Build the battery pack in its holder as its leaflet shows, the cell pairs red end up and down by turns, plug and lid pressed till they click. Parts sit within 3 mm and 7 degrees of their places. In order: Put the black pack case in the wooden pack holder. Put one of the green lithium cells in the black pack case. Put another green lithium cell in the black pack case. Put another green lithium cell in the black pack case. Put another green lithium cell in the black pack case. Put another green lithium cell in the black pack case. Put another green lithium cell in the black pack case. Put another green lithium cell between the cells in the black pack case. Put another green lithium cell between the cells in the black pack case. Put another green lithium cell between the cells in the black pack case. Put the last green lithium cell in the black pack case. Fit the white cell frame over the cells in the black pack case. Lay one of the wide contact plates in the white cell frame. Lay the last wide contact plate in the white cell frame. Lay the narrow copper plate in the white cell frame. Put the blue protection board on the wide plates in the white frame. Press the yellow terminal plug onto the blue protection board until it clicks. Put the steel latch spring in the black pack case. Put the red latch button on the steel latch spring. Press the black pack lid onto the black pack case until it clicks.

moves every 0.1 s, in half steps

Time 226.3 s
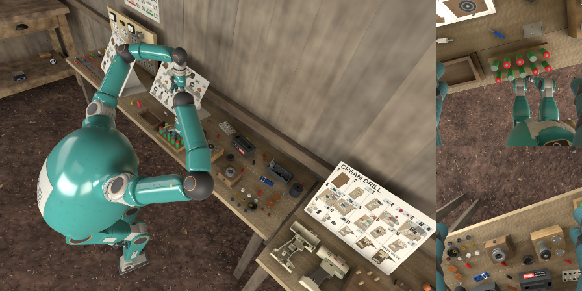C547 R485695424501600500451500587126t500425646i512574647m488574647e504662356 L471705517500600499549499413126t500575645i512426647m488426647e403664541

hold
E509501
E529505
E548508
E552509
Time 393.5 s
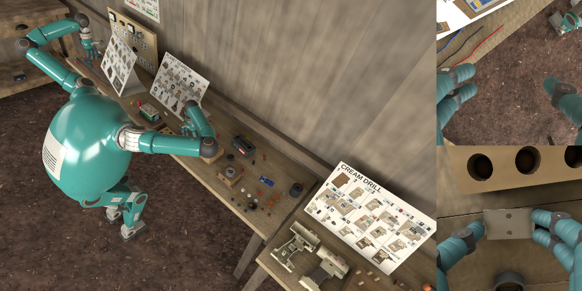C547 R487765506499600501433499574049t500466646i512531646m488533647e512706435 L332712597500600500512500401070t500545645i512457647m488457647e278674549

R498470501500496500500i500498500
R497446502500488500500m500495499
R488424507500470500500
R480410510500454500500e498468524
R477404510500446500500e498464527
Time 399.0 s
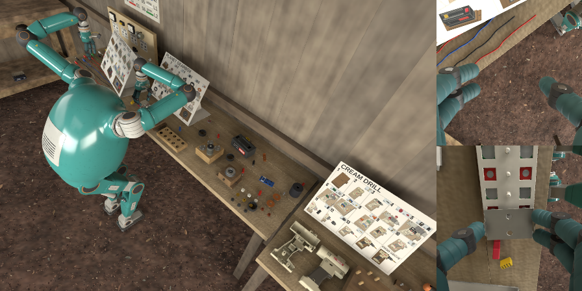C547 R414742553498600497434496425048t500466645i512531646m488533646e480699521 L323712616500600500512500401063t500541646i512461647m488461647e269673568

hold
R501502502
R500504500
R500508500
R500508500
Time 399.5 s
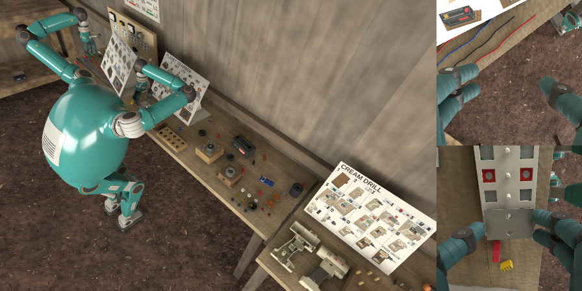C547 R414743553497600497434496425048t500466645i512531647m488533646e481700521 L323712616500600500512500401063t500541646i512461647m488461647e269673568

R500508500
R500508500
R500508500
hold
hold
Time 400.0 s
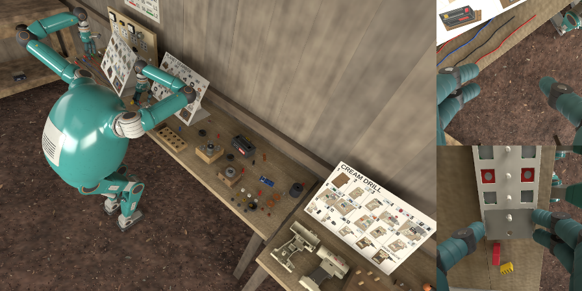C547 R414745553497600497434496425048t500466645i512531646m488533646e481701521 L323712616500600500512500401063t500541646i512461647m488461647e269673568

hold
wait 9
R500490500
R502480499502500499500
R506478495
R511484489502500499500
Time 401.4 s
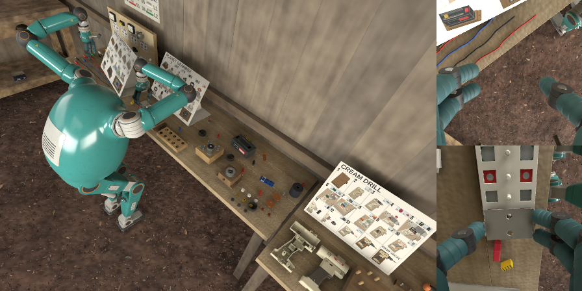C547 R415742552498600498434497425048t500466645i512531647m488533646e481699520 L323712616500600500512500401063t500541646i512461647m488461647e269673568

R516492485502500499500
R518498484
R511502489
hold
R500500500
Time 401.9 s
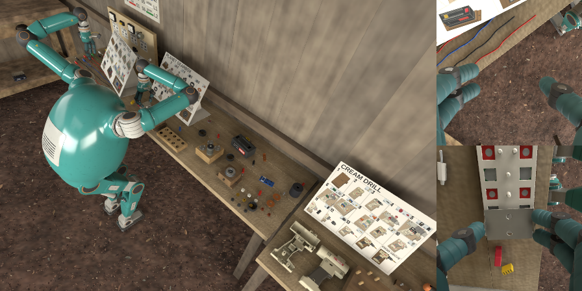C547 R418741549498600498434498425048t500466645i512531647m488533646e484699517 L323712616500600500512500401063t500541646i512461647m488461647e269673568

hold
hold
R500504500498500501500
R500508500497500502500
R502508499
hold
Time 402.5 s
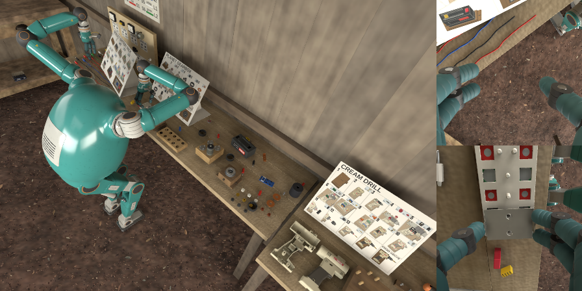C547 R418742549497600497434496425048t500466645i512531647m488533646e484700517 L323712616500600500512500401063t500541646i512461647m488461647e269673568

R500506500
R500508500
R500508500
R500508500
R500508500
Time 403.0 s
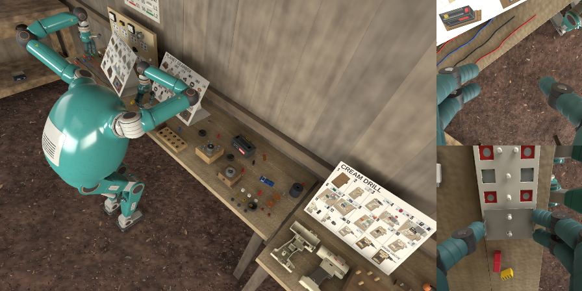C547 R418744549497600497434496425048t500466645i512531647m488533646e485701517 L323712616500600500512500401063t500541646i512461647m488461647e269673568

R500508500
hold
hold
hold
Rt500502500m500498500 L493504511500484500500
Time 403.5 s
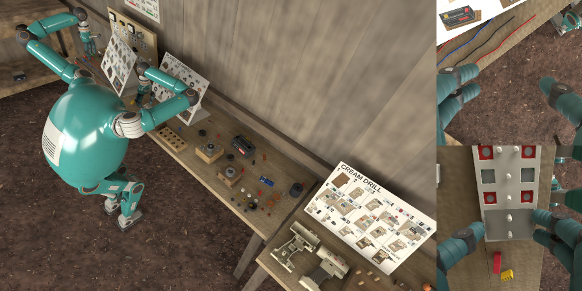C547 R418745549497600497434496425048t500466645i512531647m488533646e485702517 L323712616500600500513500401063t500541646i512461647m488461647e269673568

Rt500501500i500499500m500499500 L484510522500466500500
Rt500498500i500502500m500501500 L477516533500450500500e498506507
Rt500497500i500503500m500503500 L471520540498438501500e499508511
Rt500496500i500504500m500504500 L470522546498432501500
Rt500495500i500506500m500505500 L468522547500430500500
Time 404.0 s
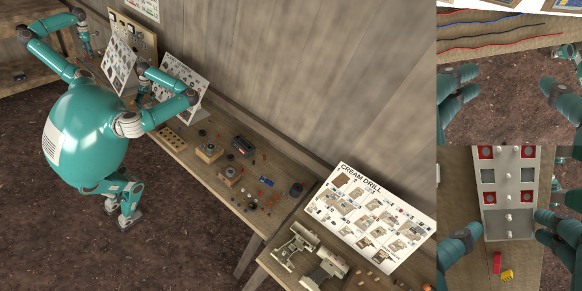C547 R418745549497600497434496425055t500463645i512534647m488536647e485702517 L316717627500600499563499422063t500541646i512461647m488461647e270673569

Rt500497500 L467520546500430500500
R500496500i500504500m500502500 L467520546500430500500
R498474501 L467522546498430501500
R503452500e498460494 L467522546500430503500
R523438490499508498500e510432467 L467522546501430502500
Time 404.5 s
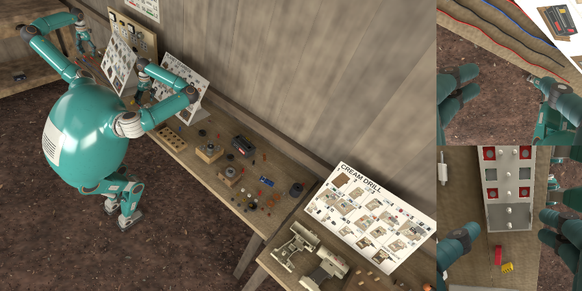C547 R419738549497600497433496426061t500460645i512539647m488539647e484698516 L306723639500600499598499478063t500541646i512461647m488461647e274669572

R546434477499516498500e523432444 L469522544501430502500
R570448469500518500500 L470520546498430501500
R587466463500518500500 L470520546498430501500
R595474459499520498500 L470520546501430502500
R594478458499520498500 L467522546500430503500e509510531
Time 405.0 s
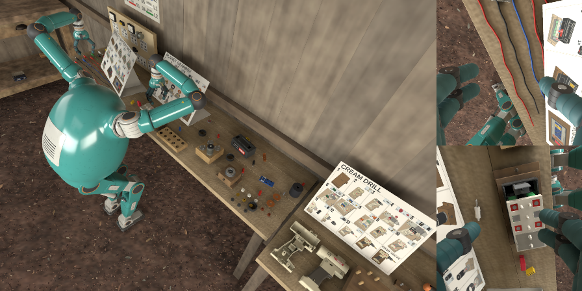C547 R440726539497600497421496439061t500460645i512539647m488539647e495689495 L297728652501600499590500544063t500541646i512461647m488461647e278669579

R590484450500520497500e532510407 L467522546500430503500
R584490442500520497500e527510398 L467522546498428501500
R581496435499520498500 L469522544498428501500
R579498429499520498500 L470524543500430503500
R578500427499520498500 L474532538500430503500
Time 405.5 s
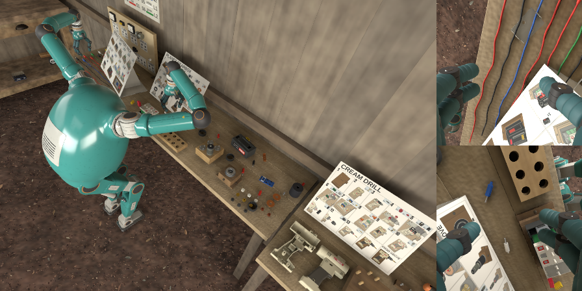C547 R464724521498600498411498455061t500460645i512539647m488539647e501691466 L288735664501600498542501591063t500541646i512461647m488461647e282674590

R577500430500520497500 L477536533500430503500
R576500428500520497500 L482544526500430503500
R578500427499520498500 L486552518500430503500
R575498427499520498500 L490554513500432503500
R569496426499520498500 L494552512498436501500
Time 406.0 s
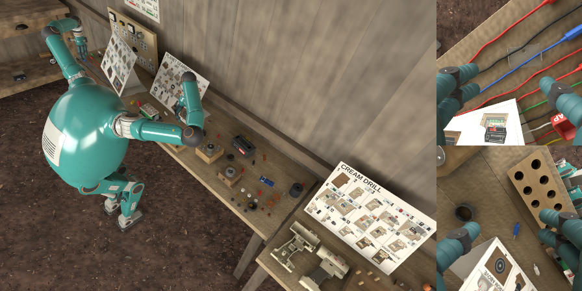C547 R484724501499600499404499473061t500460645i512539647m488539647e494690434 L284748670500600498478502598063t500541646i512461647m488461647e284679596

R552492430502518499500 L496548508498454501500
R534488433502516499500 L498540504500474500500
R520484434499514498500 L498522501
R511482433499514498500e450486448 L500506500501498502500
R506480432499514498500
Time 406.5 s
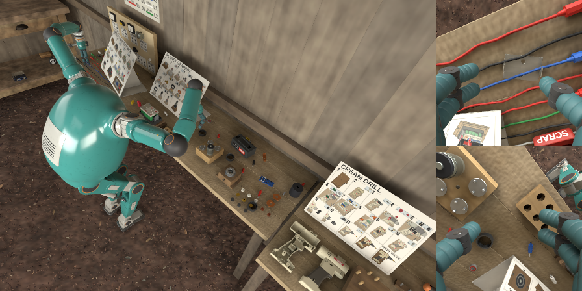C547 R492720482499600500401499487061t500460645i512539647m488539647e479684414 L284755671500600498461502592063t500541646i512461647m488461647e285681598

R506478432500512500500 L500498500500500500500
R506478432500512500500
R504480434500514500500
R504480434499514498500
R507480434499514498500
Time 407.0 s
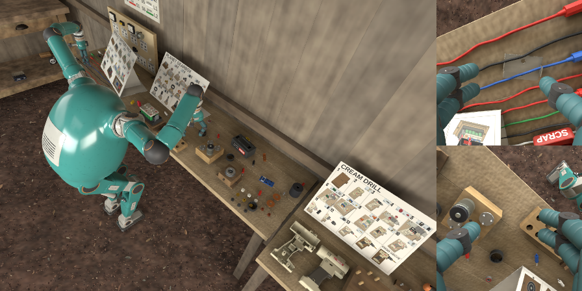C547 R493714464500600500400500500061t500460645i512539647m488539647e463682402 L284755671501600498461502592063t500541646i512461647m488461647e285681598

R506482442500512500500
R504486456500508500500
R502492476
hold
hold
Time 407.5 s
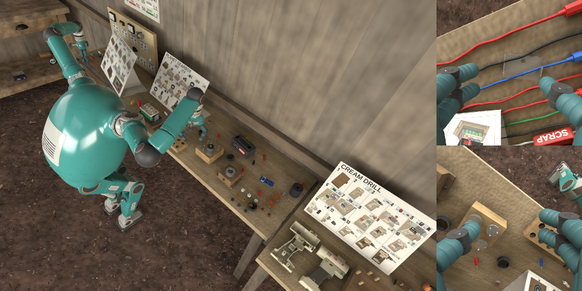C547 R493712456500600500400500505061t500460645i512539647m488539647e456682398 L284755671501600498461502592063t500541646i512461647m488461647e285681598

hold
L498500501500510500500t500492500i500508500m500508500
L498500504500524500500t500488500i500512500m500512500
L498498507502538499500t500488500i500512500m500512500
L497496510502550499500t500488500i500512500m500512500
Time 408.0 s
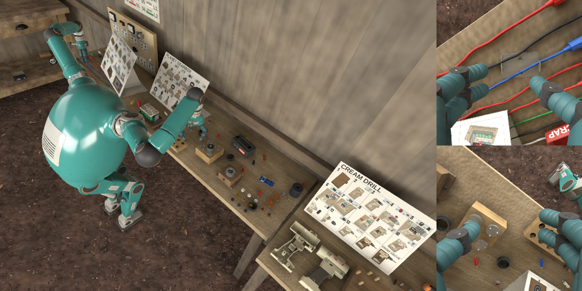C547 R493712456500600500400500505061t500460645i512539647m488539647e456682398 L283755672501600498482502598040t500529646i512472647m488472647e285682599

L497496510502560499500t500488500i500512500m500512500
L499496511502564499500t500488500i500512500m500512500
L497496512503566500500t500497499i500502499m500502499
L497498512503566500500t500494498i500505498m500505498
L497496512502566499500t500499500i500501500m500501500
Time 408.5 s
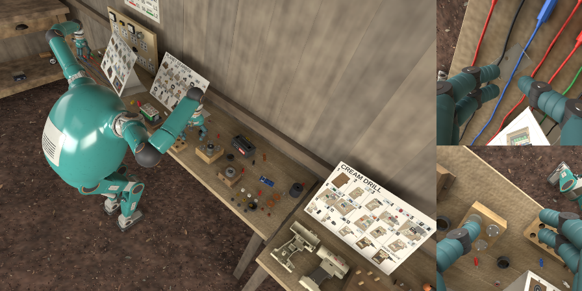C547 R493712456500600500400500505061t500460645i512539647m488539647e456682398 L282754675500600499542501591016t500517645i512483646m488483646e285685601

L499496511502566499500t500496500i500503500m500503500
L496496511502566499500t500496499i500503500m500503500
L496496511502566499500t500498501i500502501m500502501
L497498510503564500500t500499500i500501500m500501500
L497500510503560500500t500496499i500503499m500503499
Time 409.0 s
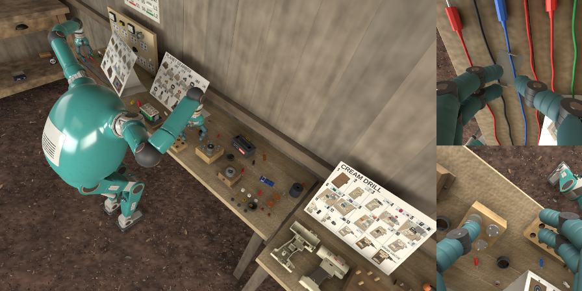C547 R493712456500600500400500505061t500460645i512539647m488539647e456682398 L282753678500600500587500550010t500513645i512486646m488486646e286688603

L498508507500544500500t500499500i500501500m500501500
L499514506500526500500t500497499i500503499m500503499
L500512503t500503501i500500501m500500501
L500504500
hold
hold
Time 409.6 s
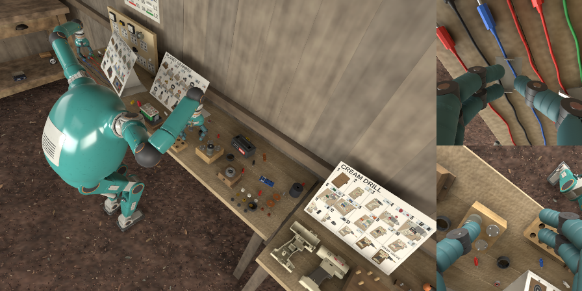C547 R493712456500600500400500505061t500460645i512539647m488539647e456682398 L281755678500600500594500534010t500514645i512487647m488487647e287689604

L504516492
L507532482
L505536481500498500500
L503530488
L502524493
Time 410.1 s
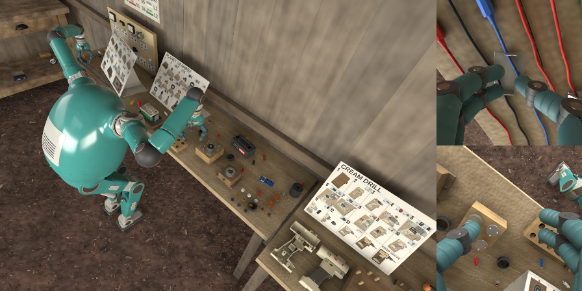C547 R493712456500600500400500505061t500460645i512539647m488539647e456682398 L283762675500600500594500535010t500514645i512487647m488487647e286687603

L500520497
L502520499
L503518500
L500510500
hold
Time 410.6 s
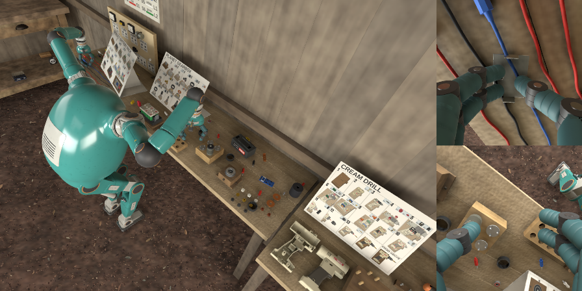C547 R494712456500600500400500505061t500460645i512539647m488539647e456682398 L283765675500600500594500535010t500514645i512488646m488487647e286688603

hold
L501506502i500499500
L503504500m500499500
L511504494
L521504488
L526504485t500500501i500499501
L523502484
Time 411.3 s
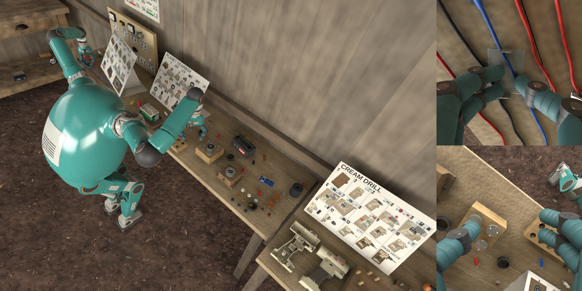C547 R493712456500600500400500505061t500460645i512539647m488539647e456682398 L286766673500600500594500535010t500514645i512487646m488487646e285685601

L515502491
L506500495i500499501
L502482499
L498462501e494494492
L498452501e493494491
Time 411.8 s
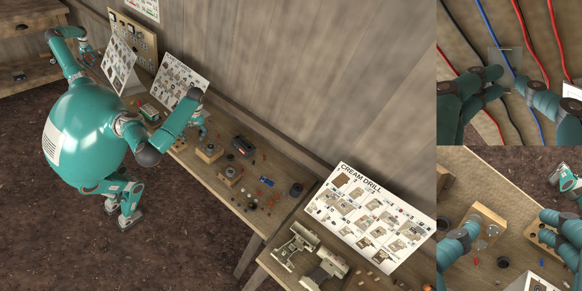C547 R493712456500600500400500505061t500460645i512539647m488539647e456682398 L288761672500600500594500535010t500514646i512486647m488487646e285683600

L500460500i500501499
L500478500
L500492500
hold
hold
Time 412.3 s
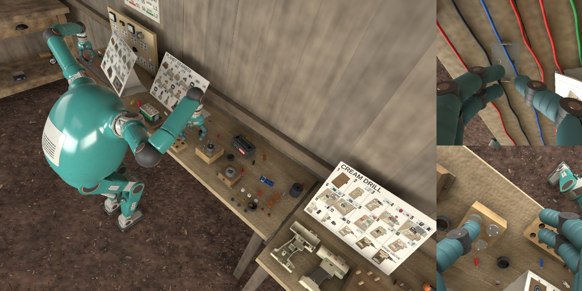C547 R493712456500600500400500505061t500460645i512539647m488539647e456682398 L288756672500600500594500535010t500514646i512487646m488487646e284682599

L500500500500490500500t500508499i500492500m500492500
L498500501500478500500t500516499i500483500m500484500
L497498500500462500500t500523499i500476500m500477500
L496498498498448501500t500520500i500480500m500480500
L496498498498436501500
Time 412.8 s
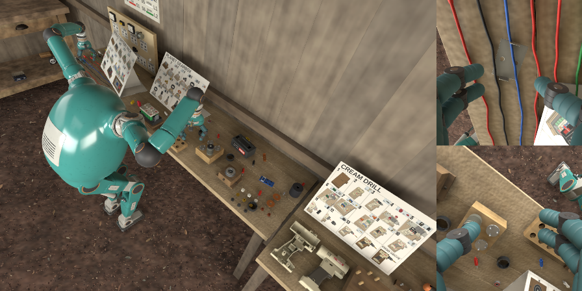C547 R493712456500600500400500505061t500460645i512539647m488539647e456682398 L288756671500600500577500564057t500538645i512464646m488464647e285682599

L494500499497430500500i500494500
L494500499497428500500
L496500498498428501500
L495498496498428501500
L493498498498428501500
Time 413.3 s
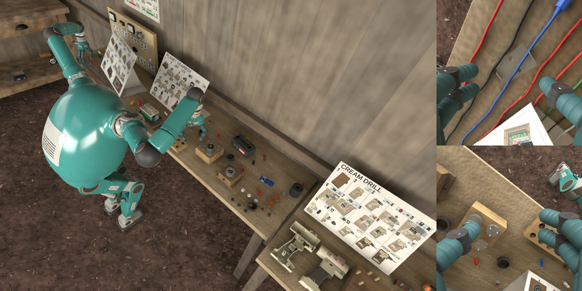C547 R493712456500600500400500505061t500460645i512539647m488539647e456682398 L286755671500600499519501598063t500541645i512460646m488460646e285681599

L494498499498430501500
L496498498498434501500
L497498500498446501500
L497500500498462501500
L499500498500476500500
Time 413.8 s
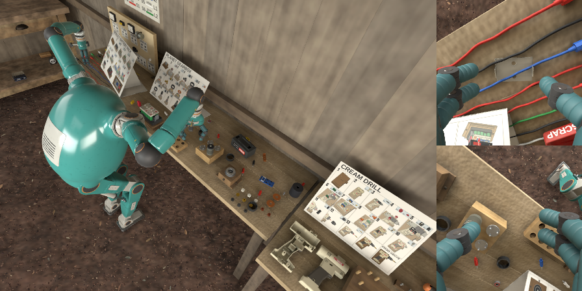C547 R493712456500600500400500505061t500460645i512539647m488539647e456682398 L285755671500600498470502595063t500541645i512460646m488460646e286680599

L499500498500484500500
hold
hold
hold
L505518509500498500500
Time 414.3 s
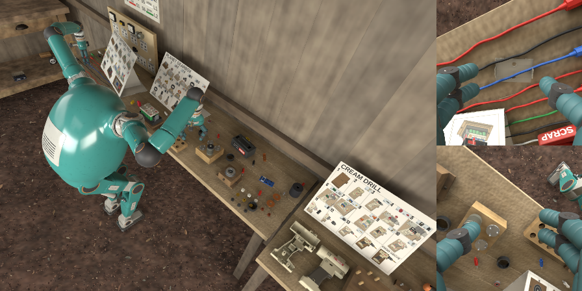C547 R493712456500600500400500505061t500460645i512539647m488539647e456682398 L285755671500600499465501594063t500541645i512460646m488460646e286680599

L509536515500496500500
L508540514
L503532508500498500500
L501528502
L499528498
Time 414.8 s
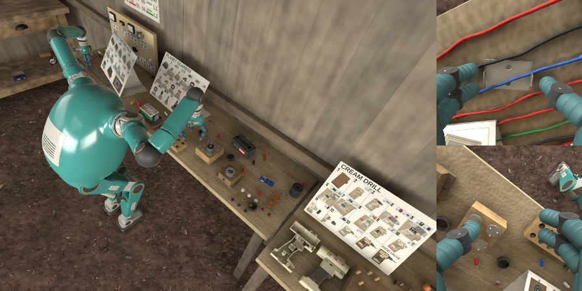C547 R493712456500600500400500505061t500460645i512539647m488539647e456682398 L286765673501600498463502593063t500541645i512460646m488460646e287685602

L500518500
hold
L502504499
hold
Lt500496500i500504500m500504500
Lt500495500i500505500m500505500
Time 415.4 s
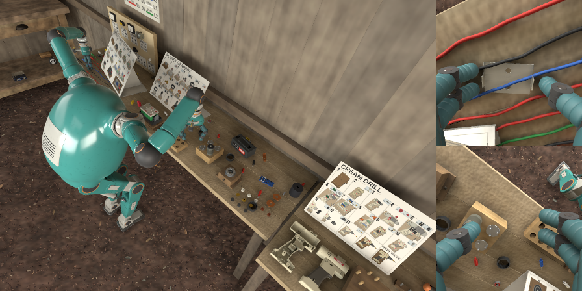C547 R493712456500600500400500505061t500460645i512539647m488539647e456682398 L286766673500600499462501593062t500540645i512461647m488461646e287685602

Li500505500m500505500
Lt500495500i500505500m500505500
Lt500495500i500505500m500505500
Lt500495500i500505500m500505500
Lt500495500i500505500m500505500
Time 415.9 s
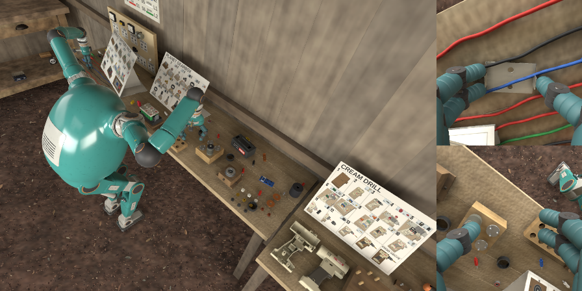C547 R493712456500600500400500505061t500460645i512539647m488539647e456682398 L286766673500600499462501593051t500537645i512468647m488468647e287685602

Lt500499500i500505500m500505500
Lt500498500i500501500m500501500
Lt500495499i500502499m500502499
L502500499
L502480499497502500500t500494499m500503499
L502452496499506498500
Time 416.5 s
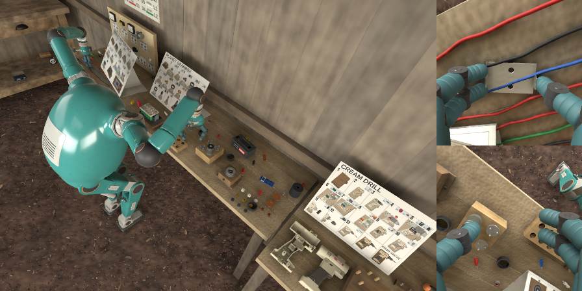C547 R493712456500600500400500505061t500460645i512539647m488539647e456682398 L286764673500600498463502593049t500536645i512470646m488469646e287685602

L507422489500516500500i500503500e494472479
L512406483500528500500
L515402481500534500500
L518404478500534500500
L525422470500532500500
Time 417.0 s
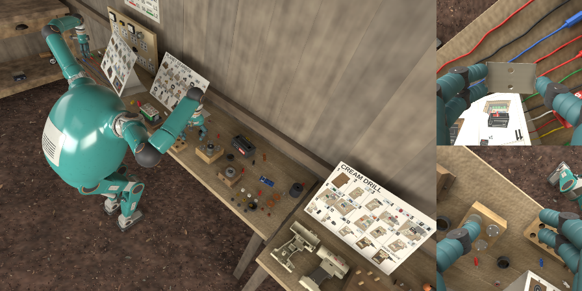C547 R493712456500600500400500505061t500460645i512539647m488539647e456682398 L290740669500600499487501599049t500536645i512470647m488469646e286675595

L532444463500528500500
L539466455499526498500
L542480450499524498500
L544486449500522500500
L545488447500522500500
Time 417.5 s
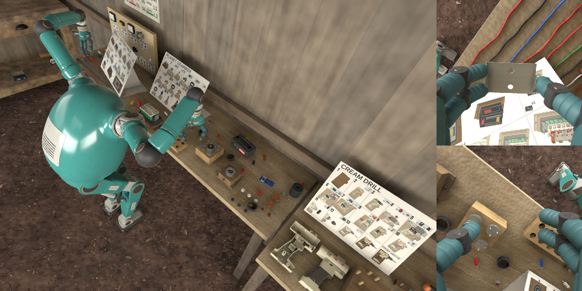C547 R493712456500600500400500505061t500460645i512539647m488539647e456682398 L301730656499600499512501599049t500536645i512470647m488469646e285666584

L545488447499522498500e489482463
L544486449499522498500e480496467
L544488449499522498500e472510474
L544488449499524498500e470520480
L544488449500524500500e470524488
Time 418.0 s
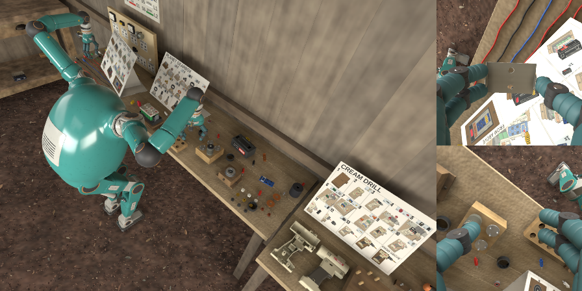C547 R493712456500600500400500505061t500460645i512539647m488539647e456682398 L313727642500600499533501594049t500536645i512470647m488469646e279665576

L544488449500522500500e472528494
L544488449500522500500e478526497
L544488449500522500500e488516497
L544486449499522498500e494510499
L544486449497522500500e492518509
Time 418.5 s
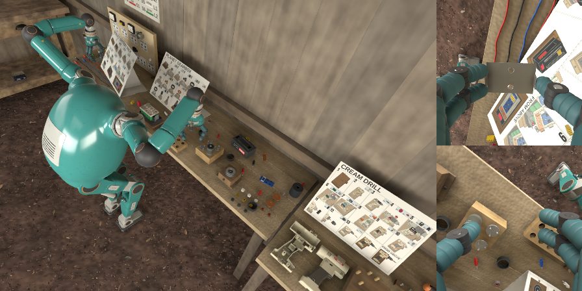C547 R493712456500600500400500505061t500460645i512539647m488539647e456682398 L325724628499600500552501585049t500536645i512470647m488469646e274671574

L544488449498524501500e494520515
L543488451500522500500
L538490458499518498500
L529492465499514498500
L515496481500508500500
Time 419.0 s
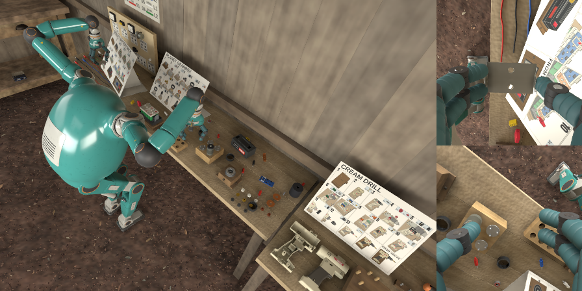C547 R493712456500600500400500505061t500460645i512539647m488539647e456682398 L336721615499600500567501574049t500536645i512470647m488469646e274673577

hold
hold
L500500500497500500500
L500500500
hold
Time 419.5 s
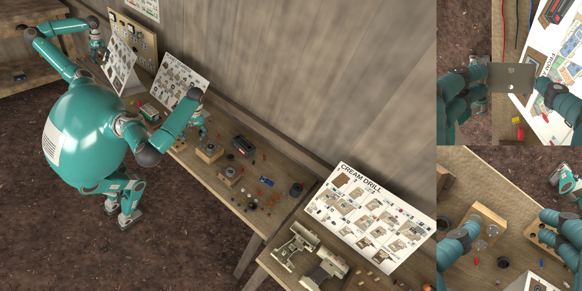C547 R493712456500600500400500505061t500460645i512539647m488539647e456682398 L337721614499600499568502574049t500536645i512470647m488469646e274673578

B500498500
B500495500
B499491500
B499488500
B499485500
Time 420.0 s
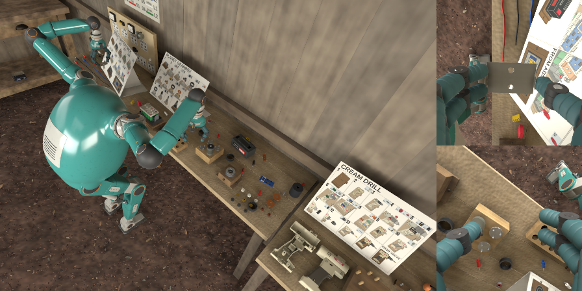C547 R496712453500600500400500505061t500460645i512539647m488539647e458682395 L339721612499600499568502574049t500536645i512470647m488469646e276673575

B499482500
B498479500
B498476500
B498473500
B498470501
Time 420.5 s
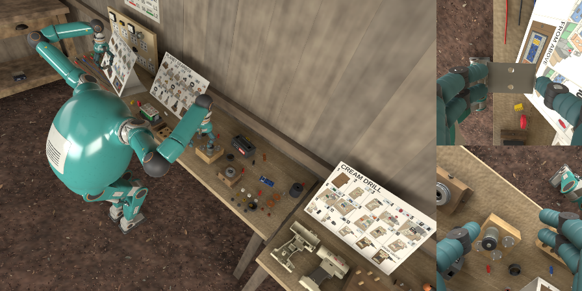C547 R504712444500600500400500505061t500460645i512539647m488539647e467682386 L347721603499600499568502574049t500536645i512470647m488469646e284673566

B498468501
B498467500
B497466500
B497464500
B497462500
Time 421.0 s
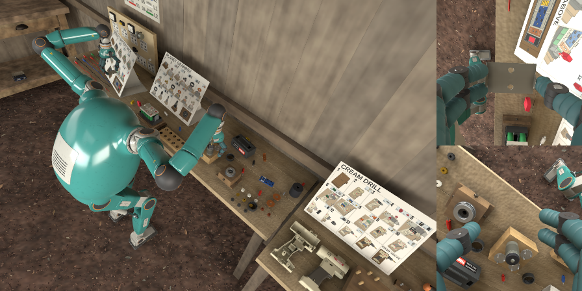C547 R517712431500600500400500505061t500460645i512539647m488539647e479682373 L360721590499600499568502574049t500536645i512470647m488469646e297673552

B498462500
B498462501
B497461501
B497461500
B497462500
